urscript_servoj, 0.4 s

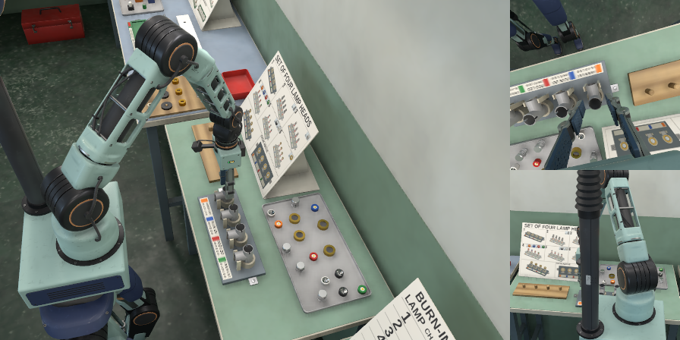R joints -25 39 9 115 -13 27 41, 398 232 91, 0 0 -100, -5 100 0, 48. Torso joints 436. Base. Camera 203 -697 1182, 20 65 -73, 97 -25 4
servoj([-0.4286, 0.6808, 0.1622, 2.0122, -0.2303, 0.4694, 0.7123])
rq_move(167)
set_torso([0.436])
set_base([0.000, 0.000, 0.0000])

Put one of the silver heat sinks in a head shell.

servoj([-0.3320, 0.6466, 0.2266, 1.9647, -0.2509, 0.5542, 0.5383])
rq_move(181)
